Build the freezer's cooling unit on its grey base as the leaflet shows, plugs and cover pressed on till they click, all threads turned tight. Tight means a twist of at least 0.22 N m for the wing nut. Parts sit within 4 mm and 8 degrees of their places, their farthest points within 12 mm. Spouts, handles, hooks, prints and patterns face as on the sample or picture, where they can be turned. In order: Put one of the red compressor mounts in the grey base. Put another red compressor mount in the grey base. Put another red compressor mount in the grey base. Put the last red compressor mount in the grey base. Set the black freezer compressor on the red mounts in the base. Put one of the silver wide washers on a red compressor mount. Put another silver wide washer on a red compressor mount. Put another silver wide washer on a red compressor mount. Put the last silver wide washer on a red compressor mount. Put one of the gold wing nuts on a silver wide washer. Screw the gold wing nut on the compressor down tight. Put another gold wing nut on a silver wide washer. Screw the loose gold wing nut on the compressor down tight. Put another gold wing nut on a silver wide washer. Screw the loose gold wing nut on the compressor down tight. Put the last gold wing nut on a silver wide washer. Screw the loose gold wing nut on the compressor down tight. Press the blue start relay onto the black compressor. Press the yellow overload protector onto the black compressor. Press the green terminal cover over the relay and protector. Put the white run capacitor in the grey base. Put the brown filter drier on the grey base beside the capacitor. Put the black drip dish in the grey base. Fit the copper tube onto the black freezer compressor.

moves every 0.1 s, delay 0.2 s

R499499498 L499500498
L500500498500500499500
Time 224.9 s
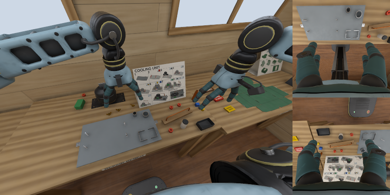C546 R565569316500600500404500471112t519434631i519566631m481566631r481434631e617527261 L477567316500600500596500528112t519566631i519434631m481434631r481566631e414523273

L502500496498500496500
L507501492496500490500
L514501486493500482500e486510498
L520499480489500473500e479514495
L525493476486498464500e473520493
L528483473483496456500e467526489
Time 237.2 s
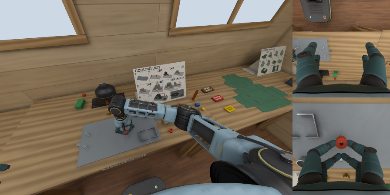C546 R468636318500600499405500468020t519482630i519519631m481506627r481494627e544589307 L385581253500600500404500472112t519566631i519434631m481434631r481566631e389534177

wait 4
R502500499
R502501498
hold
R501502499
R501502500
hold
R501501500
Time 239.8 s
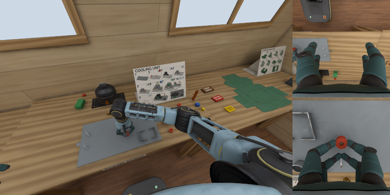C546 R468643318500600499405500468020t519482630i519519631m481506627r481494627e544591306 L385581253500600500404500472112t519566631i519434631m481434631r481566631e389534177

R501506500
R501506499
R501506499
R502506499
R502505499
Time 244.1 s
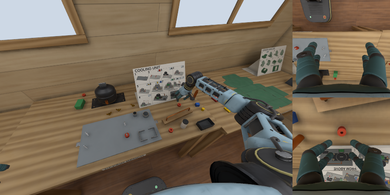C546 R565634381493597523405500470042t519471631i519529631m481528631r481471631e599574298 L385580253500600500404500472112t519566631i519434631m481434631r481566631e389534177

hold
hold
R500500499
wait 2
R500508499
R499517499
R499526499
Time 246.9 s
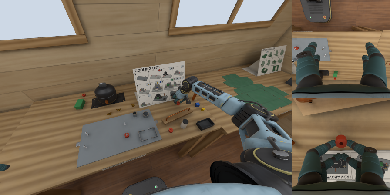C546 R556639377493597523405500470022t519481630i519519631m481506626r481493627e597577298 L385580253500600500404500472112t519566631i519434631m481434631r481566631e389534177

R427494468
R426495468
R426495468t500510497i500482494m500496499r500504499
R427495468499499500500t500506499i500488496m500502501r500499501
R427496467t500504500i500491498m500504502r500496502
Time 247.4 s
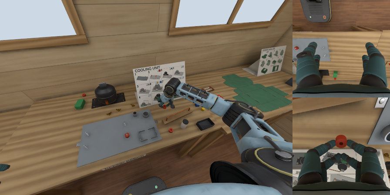C546 R528636366493597523405500470022t519481630i519519631m481506626r481493627e591580302 L385581253500600500404500472112t519566631i519434631m481434631r481566631e389534177

R427496467t500505499
R427495468500499501500
R427495468
R428495468
R429496468
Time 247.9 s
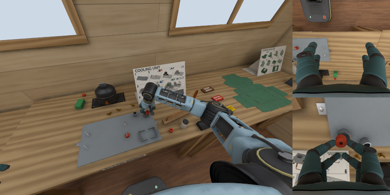C546 R494634351493597523405500469023t519480631i519519631m481509628r481490628e568587308 L385581253500600500404500472112t519566631i519434631m481434631r481566631e389534177

R433496470e442498502
R441497473t500507498i500489496m500499499r500502499
R453499478500499501500t500508497i500487495m500497498r500504498
R470503485t500510497i500485495m500495498r500505498
R485508492t500511496i500483493m500494497r500506497
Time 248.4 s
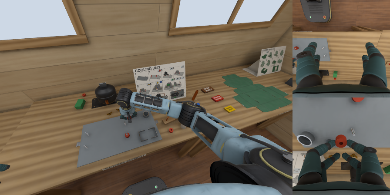C546 R466633339493597522405500469022t519481631i519519631m481508628r481491628e545586309 L385581253500600500404500472112t519566631i519434631m481434631r481566631e389534177

Rm500495498
Rt500508498i500486495m500499500r500501500
Rt500505499i500491497m500504502r500496502
hold
Ri500492497
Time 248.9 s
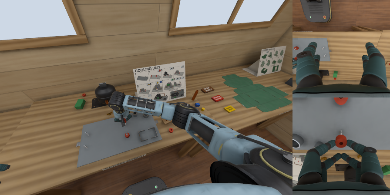C546 R462635337492597522405500468022t519481631i519519631m481507627r481492627e541587308 L385581253500600500404500472112t519566631i519434631m481434631r481566631e389534177

hold
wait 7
R501500499
R501501498
R501502497
hold
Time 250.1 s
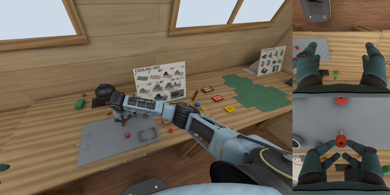C546 R462635337492597522405500468023t519481631i519519631m481510628r481490629e541587308 L385581253500600500404500472112t519566631i519434631m481434631r481566631e389534177

R501501499
R501501501
R501502501
R501502501
R501502501
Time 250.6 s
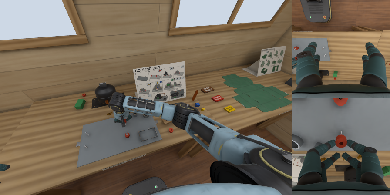C546 R462636337492597522405500468023t519481631i519519631m481510628r481490629e541587308 L385581253500600500404500472112t519566631i519434631m481434631r481566631e389534177

hold
R501502500
R501503499
R501503499
R501503499
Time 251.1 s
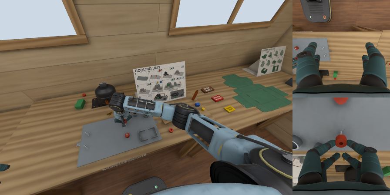C546 R462637337492597522405500468023t519481631i519519631m481510628r481490629e541588308 L385581253500600500404500472112t519566631i519434631m481434631r481566631e389534177

R501503499
R501505499
R501506499
R501507499
R501506499
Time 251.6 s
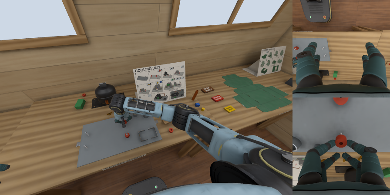C546 R462639337492597522405500468023t519481631i519519631m481510628r481490629e541588307 L385581253500600500404500472112t519566631i519434631m481434631r481566631e389534177

R501506500
R501506500
R501507500
R501507499
R501507499
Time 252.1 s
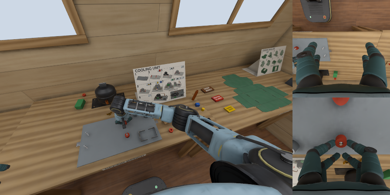C546 R462642337492597522405500468023t519481631i519519631m481510628r481490629e541589307 L385581253500600500404500472112t519566631i519434631m481434631r481566631e389534177

R501507499
R501506499
R501506499
R501505499
hold
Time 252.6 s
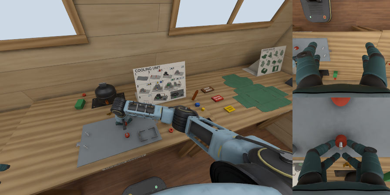C546 R462645337492597522405500468023t519481631i519519631m481510628r481490629e541590306 L385581253500600500404500472112t519566631i519434631m481434631r481566631e389534177

R501501500
Rt500506498i501491497m500499499r500501499
Rt500508498i501489497m500497499r500503499
Rt500509497i501487496m500495498r500504498
Rt500510497i501485495m500494498r500506498
Rt500505498i500492497m500498499r500502499
Rt500499500i500501500m500502501r500498501
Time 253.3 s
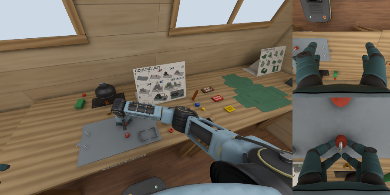C546 R462646337492597522405500468022t519481631i519519631m481508628r481492628e540591306 L385581253500600500404500472112t519566631i519434631m481434631r481566631e389534177

R501499500t500497500i500502500m500505501r500495501
Rt500496500i500504500m500507501r500494501
R501494499t500493500i500507500m500513501r500488501
R501486499t500495500i500505500m500513502r500488502
R504473498500498499500t500495500i500506500m500514502r500486502
R510459498500495499500m500510502r500490502
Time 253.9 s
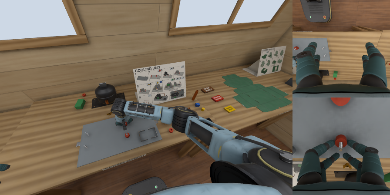C546 R462646337492597522405500468031t519476631i519523631m481513628r481486628e541590306 L385581253500600500404500472112t519566631i519434631m481434631r481566631e389534177

R524457495498486499500m500507501r500493501
R545467491496474498500m500504501
R563483488495464497500
R573495486494458496500
R576502485495456495500 L502499499
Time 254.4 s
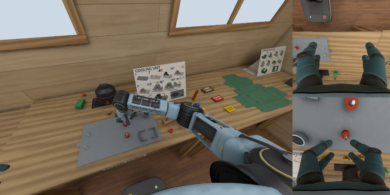C546 R468632336490598520411500455041t519471631i519529631m481528631r481472631e549587309 L386581253501600500404500472112t519566631i519434631m481434631r481566631e390534177

R576505484495455494500
R575506483496455493500
R574507483496456492500r500499500
R573507484497456492500
R572507484498457492500
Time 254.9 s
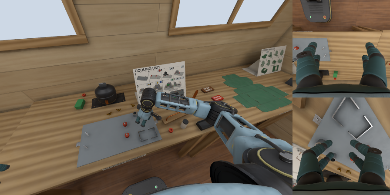C546 R498632329489599507455501411042t519471631i519529631m481529631r481472631e579583307 L385581253500600500404500472112t519566631i519434631m481434631r481566631e389534177

R567506485498460493500
R558505487499466494500
R544504490499474495500
R530503493500482497500
R518502495500489498500
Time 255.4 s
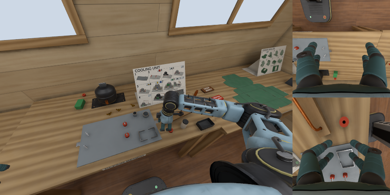C546 R527635323497600500513501401042t519471631i519529631m481529631r481471631e601574297 L385581253500600500404500472112t519566631i519434631m481434631r481566631e389534177

hold
hold
hold
hold
hold
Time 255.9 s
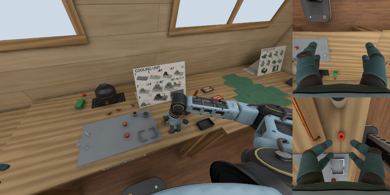C546 R535636321500600500530500405042t519471631i519529631m481529631r481471631e606571293 L385581253500600500404500472112t519566631i519434631m481434631r481566631e389534177

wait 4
R501509499
R500518499
R500526499
R500529499
R500526499
R500520498t500505500i500495500m500494500r500505500
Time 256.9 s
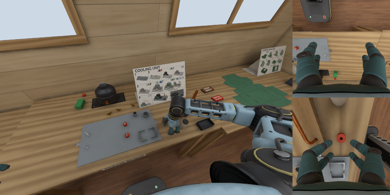C546 R535642321500600500530500405042t519471631i519529631m481529631r481471631e605572293 L385581253500600500404500472112t519566631i519434631m481434631r481566631e389534177

R500512499t500511500i500489500m500488500r500511500
R500506499t500511500i500489500r500511500
R500503499t500502500i500496500m500496499r500504500
Rt500505498i500490497m500490496r500509497
R501501499t500510497i500483494m500484494r500515495
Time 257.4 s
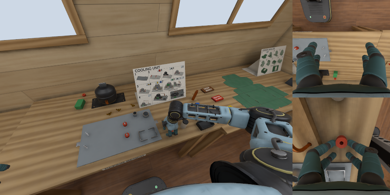C546 R535649321500600500530500405024t519481631i519521631m481519631r481480631e604575293 L385581253500600500404500472112t519566631i519434631m481434631r481566631e389534177

Rt500512496i500482493m500483493r500517493
Rt500513496i500482493m500487495r500513495
Rt500513496i500481493
Rm500494498
R500499499
R500491499
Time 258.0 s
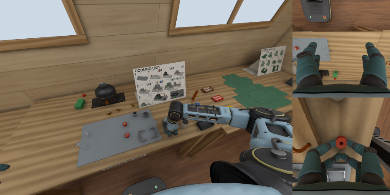C546 R535649321500600500530500405021t519482630i519519630m481505626r481493626e604575293 L385581253500600500404500472112t519566631i519434631m481434631r481566631e389534177

R497482498
R484472492500505500500
R466469484500510500500e482504517
R447473475500516500500
R434479470500519500500
R428485466500521500500
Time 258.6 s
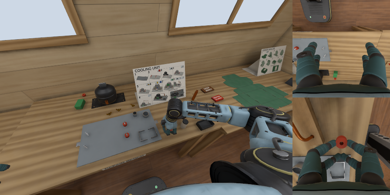C546 R530641319500600500525500403021t519482630i519519631m481505626r481493627e602575295 L385581253500600500404500472112t519566631i519434631m481434631r481566631e388534177

R426487465500521500500
R426488465500522500500
R426488465500522500500
R427489465500522501500e420507512
R429489465500521501500e423495510
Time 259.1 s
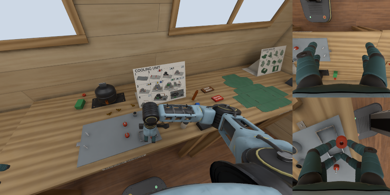C546 R498634304501600500492500400021t519482630i519519631m481505626r481493627e570588307 L385581253500600500404500472112t519566631i519434631m481434631r481566631e389534177

R438490470500518501500e433488507
R449492475500515501500e444490500
R464494482500511501500
R477496488500507501500
R489498493500504501500
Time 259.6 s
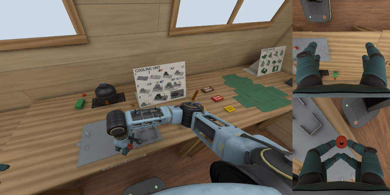C546 R472630292502600500467501405021t519482630i519519631m481505626r481493627e546586310 L385581253500600500404500472112t519566631i519434631m481434631r481566631e389534177

hold
hold
R501500500500500501500
hold
hold
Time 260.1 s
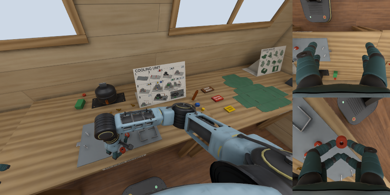C546 R466629289501600500461500408021t519482630i519519631m481505626r481493627e539586308 L385581253500600500404500472112t519566631i519434631m481434631r481566631e389534177

B503506500
B509517501
B515530502
B520540503
B524548504
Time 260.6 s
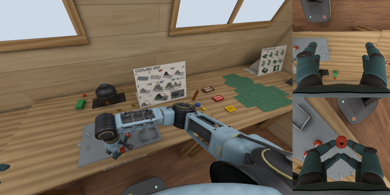C546 R464629290500600500461500408021t519482630i519519631m481505626r481493627e534586309 L385580253500600500404500472112t519566631i519434631m481434631r481566631e384534178

B527553505
B528556505
R502499499 B528555504
B526551503
B522544503
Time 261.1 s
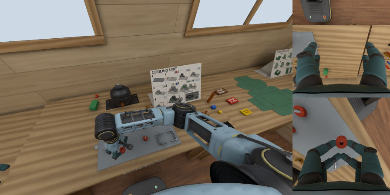C546 R466629289500600500461500408021t519482630i519519631m481505626r481493627e536586309 L385581253500600500404500472112t519566631i519434631m481434631r481566631e386534178

B518536503
B513525502
B506512501
hold
hold
